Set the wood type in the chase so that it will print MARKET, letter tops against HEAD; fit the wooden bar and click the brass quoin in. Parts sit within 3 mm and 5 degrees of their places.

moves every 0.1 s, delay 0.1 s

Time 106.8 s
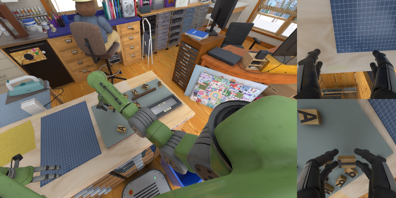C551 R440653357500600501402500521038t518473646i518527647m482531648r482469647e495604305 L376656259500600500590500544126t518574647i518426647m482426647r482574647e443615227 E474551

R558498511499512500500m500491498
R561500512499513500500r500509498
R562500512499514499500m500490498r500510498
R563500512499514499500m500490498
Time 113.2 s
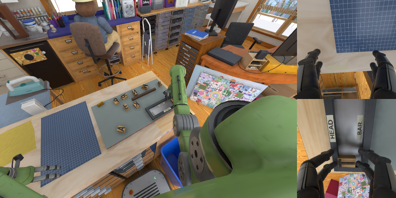C551 R544662378503600494448507585060t518462646i518538647m482533646r482466646e540613306 L375657259500600500590500544126t518574647i518426647m482426647r482574647e442616226 E474551

Rr500496500
Rm500503500
Rm500502500
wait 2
R501494499 L500497499
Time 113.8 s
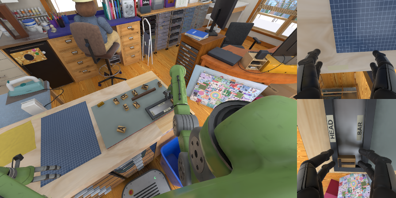C551 R544662378503600494448507585061t518462646i518539646m482539647r482461646e540613306 L375657259500600500590500544126t518574647i518426647m482426647r482574647e442616226 E474551

R501488499 L500494499
R500481499 L501490499e497500501
R500478498 L501488499
R500480499 L500490499
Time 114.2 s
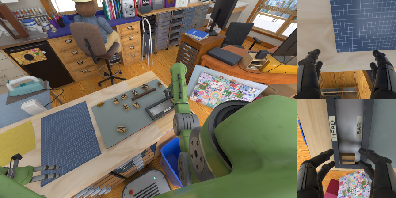C551 R544658378503600494448507585061t518462646i518539646m482539647r482461646e540610306 L375654259500600500590500544126t518574647i518426647m482426647r482574647e441615227 E474551

R500485499 L500492499
R500491499
L500498499
hold
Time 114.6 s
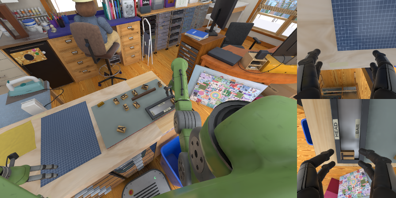C551 R544651378503600494448507585061t518462646i518539646m482539647r482461646e540606306 L375651259500600500590500544126t518574647i518426647m482426647r482574647e441613227 E474551

hold
hold
hold
L501500498
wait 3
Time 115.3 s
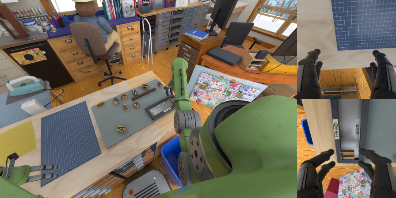C551 R544651378503600494448507585061t518462646i518539646m482539647r482461646e540606306 L375651259500600500590500544126t518574647i518426647m482426647r482574647e441613227 E474551

B500500504
B500500517
B500500535
L499500498 B500501551
B500501561
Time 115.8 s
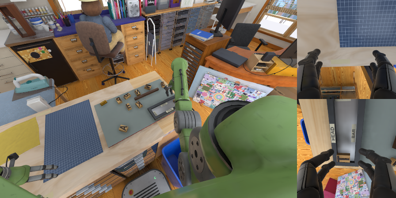C551 R544651378503600494448507585061t518462646i518539646m482539647r482461646e540606306 L375651259500600500590500544126t518574647i518426647m482426647r482574647e441613227 E474551

L499500498 B500501563
B500500559
B501500549
B501500534
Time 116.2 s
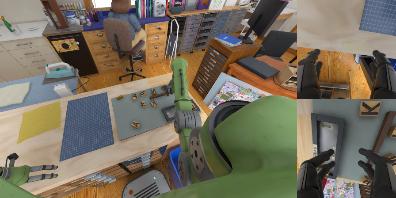C551 R544651378504600494448507585061t518462646i518539646m482539647r482461646e541606306 L376651259500600500590500544126t518574647i518426647m482426647r482574647e442613227 E474551

B500501516
hold
R501499499
hold
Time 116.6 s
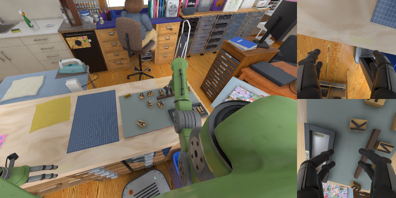C551 R544651378504600494448507585061t518462646i518539646m482539647r482461646e540606306 L375651258500600500590500544126t518574647i518426647m482426647r482574647e441613227 E474551

hold
hold
R505499503501502499500t500502500i500497500m500497500r500503500
R512499509502505497500t500506500i500492499m500492499r500508499
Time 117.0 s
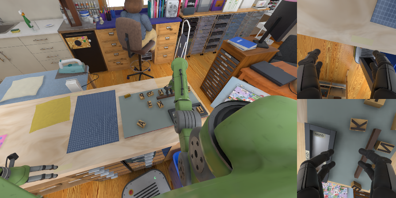C551 R544651378504600494448507585061t518462646i518539646m482539647r482461646e540606306 L375651259500600500590500544126t518574647i518426647m482426647r482574647e441613227 E474551

R523500517504510494500t500502500i500497500m500497499r500503500
R533500525506514491500t500499500i500502500m500502500r500499500
R541500533508517488500
R546500538508519486500
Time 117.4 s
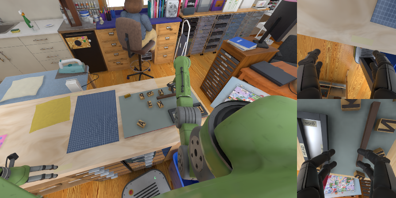C551 R556651387513599499463506593056t518464646i518536646m482536646r482464646e542606312 L375651259500600500590500544126t518574647i518426647m482426647r482574647e441613227 E474551

R548501540507520485500m500501500
R547501540506520484500
R544502536505519484500
R537502531505516486500
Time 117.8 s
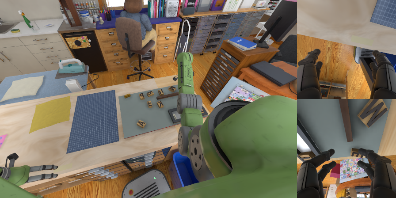C551 R576652404534594499493504600059t518463646i518538646m482538647r482463646e546602327 L375651258500600500590500544126t518574647i518426647m482426647r482574647e441613226 E474551

R526502521504510490500
R516500512503506494500
R507500505502503497500
hold
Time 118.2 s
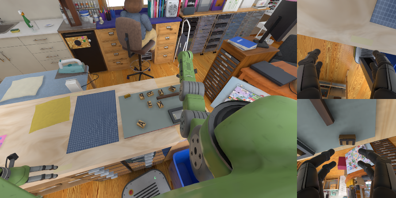C551 R586653413545589496508501600059t518463646i518538646m482538647r482463646e549594338 L375651258500600500590500544126t518574647i518426647m482426647r482574647e441613226 E474551

hold
R500499498
hold
hold
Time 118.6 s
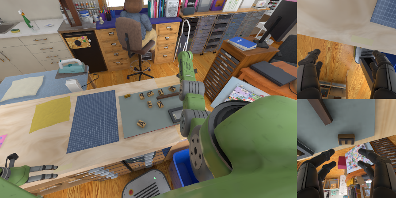C551 R587654413545589496508500600059t518463646i518538646m482538647r482463646e549593339 L375651258500600500590500544126t518574647i518426647m482426647r482574647e441613226 E474551

R499504499
R498509499
R498515499
R498519499
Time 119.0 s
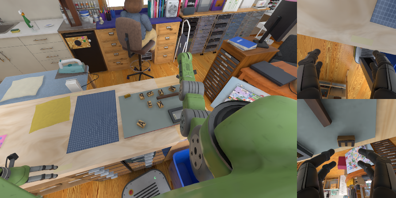C551 R586656413545589496508500600059t518463646i518538646m482538647r482463646e549594339 L375651258500600500590500544126t518574647i518426647m482426647r482574647e441613226 E474551

R498517499
R499512499
R499506498
R500501498
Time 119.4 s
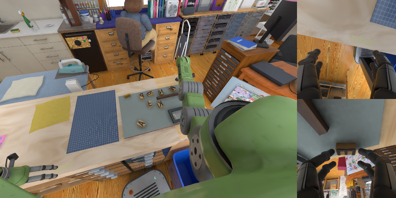C551 R586664413545589496508500600059t518463646i518538646m482538647r482463646e548595340 L375651258500600500590500544126t518574647i518426647m482426647r482574647e441613226 E474551

hold
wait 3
Rt500505500i500495500m500494500r500505500
Rt500511500i500489500m500489500r500511500
Rt500512500i500488500m500488500r500512500
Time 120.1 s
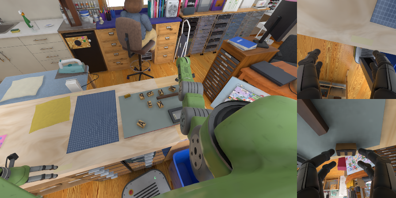C551 R586664413545589496508500600057t518464646i518537646m482537647r482464646e548595340 L375651258500600500590500544126t518574647i518426647m482426647r482574647e441613226 E474551

Rt500503500i500496500m500497500r500503500
Ri500495499m500498499r500501499
Rt500505498i500489497m500494498r500505498
Rt500508497i500487496m500490497r500509497
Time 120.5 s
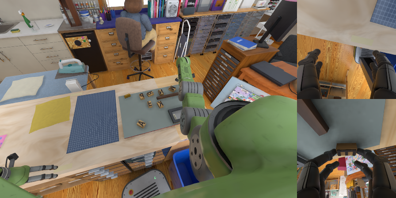C551 R586664413545589496508500600047t518469647i518532647m482527646r482473646e548595340 L375651258500600500590500544126t518574647i518426647m482426647r482574647e441613226 E474551

Ri500488497m500492498
R500495498t500512498i500486498m500493499r500507499
R500489498i500486497
R500482497
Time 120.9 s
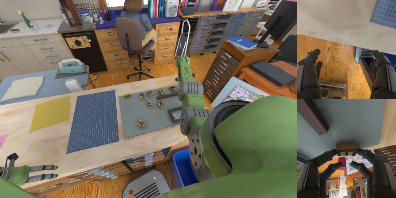C551 R586663413545589496508500600045t518470646i518531646m482517644r482482643e548595339 L375651258500600500590500544126t518574647i518426647m482426647r482574647e441613226 E474551

R499477496t500510498i500484497
R500476490500499499500e498507490
R500480481500497500500e498520481
R501487468500494500500
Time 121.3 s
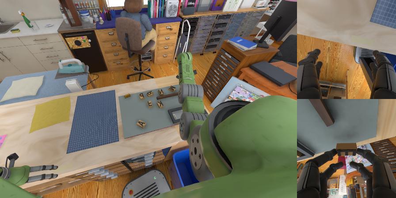C551 R586654411546589497507500600045t518470647i518531647m482516644r482484643e548597337 L375651258500600500590500544126t518574647i518426647m482426647r482574647e441613226 E474551

R502494456500493500500
R502499447499492500500
R502499444499491500500
R502500444499491499500
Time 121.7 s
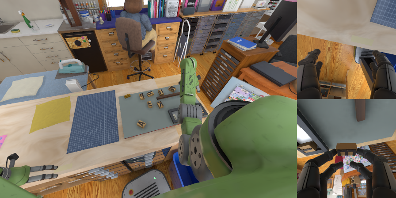C551 R587652392545589504495499600045t518470647i518531647m482516644r482484643e547611319 L375651258500600500590500544126t518574647i518426647m482426647r482574647e441614226 E474551

R503502444498491499500
R502504447498491500500
R502505453499492500500
R502505463499494500500
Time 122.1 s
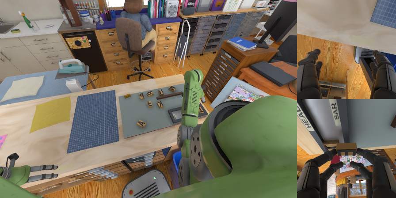C551 R587652370545589510480499598045t518470647i518531647m482516644r482484643e545622296 L375651259500600500590500544126t518574647i518426647m482426647r482574647e441614227 E474551

R501504475
R501503487499499500500
R501502494499499500500
hold
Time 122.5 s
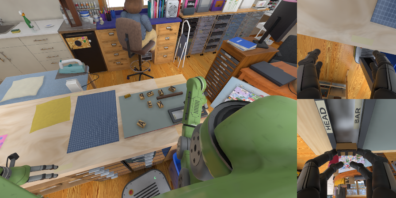C551 R588654362544589512476499597045t518470647i518531647m482516644r482484643e544625285 L375652259500600500590500544126t518574647i518426647m482426647r482574647e441614227 E474551

hold
hold
hold
R499504499499499500500
R499510499497497500500
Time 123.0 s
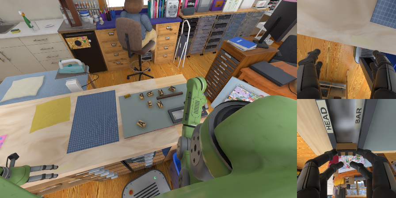C551 R588654361544589511476500597045t518470647i518531647m482516644r482484643e544625284 L375651259500600500590500544126t518574647i518426647m482426647r482574647e441614227 E474551

R499513500496498499500
R501512500497499499500
R503510500497500499500
R504507499
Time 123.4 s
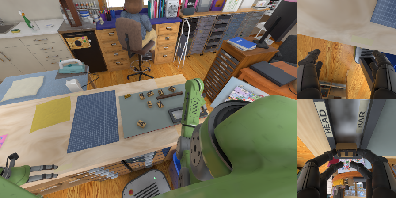C551 R588659361545589508473505596045t518470647i518531647m482516644r482484643e544626285 L375652259500600500590500544126t518574647i518426647m482426647r482574647e441614227 E474551

R504504498
R503502497
R502500497
R501500496
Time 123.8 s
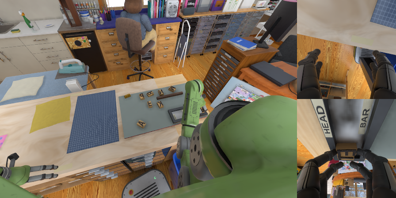C551 R589661361545589507473507596045t518470647i518531647m482516644r482484643e544627285 L375651259500600500590500544126t518574647i518426647m482426647r482574647e441614227 E474551

hold
hold
Rt500507498i500488497
Rt500503499i500496499
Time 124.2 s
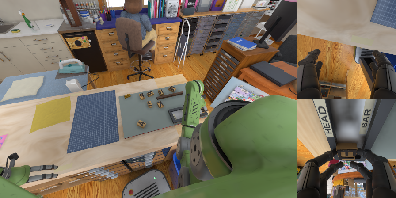C551 R589661360545589507473506596045t518471647i518532647m482516644r482484643e544627284 L375652259500600500590500544126t518574647i518426647m482426647r482574647e441614227 E474551

Rt500499500i500501500m500501500r500499500
Rt500498500m500502500r500498500
Rt500497500i500501500m500503500r500497500
Rt500497500i500501500m500503500r500497500
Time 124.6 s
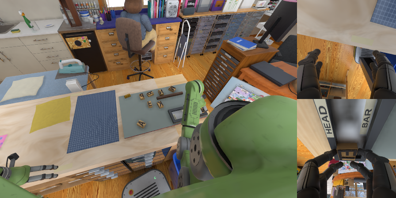C551 R589661360545589507473507596049t518470646i518534647m482517644r482483643e544627284 L375651259500600500590500544126t518574647i518426647m482426647r482574647e441614227 E474551

Rt500494500i500505500m500508501r500492501
Rt500492500i500505500m500515502r500486502
Rt500492500i500503499m500514502r500486502
Rt500497501i500499500m500510502r500490502
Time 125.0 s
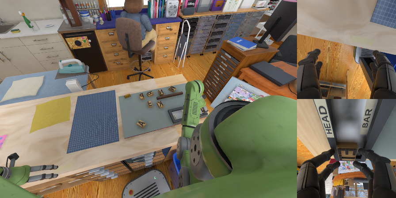C551 R589661360545589507473507596060t518462646i518538647m482528645r482472645e544627284 L375651259500600500590500544126t518574647i518426647m482426647r482574647e441614227 E474551

Rt500502500i500498500m500505501
R500496499t500504500i500498500r500497501
R499491499m500502500
R495487500499499501500i500499500
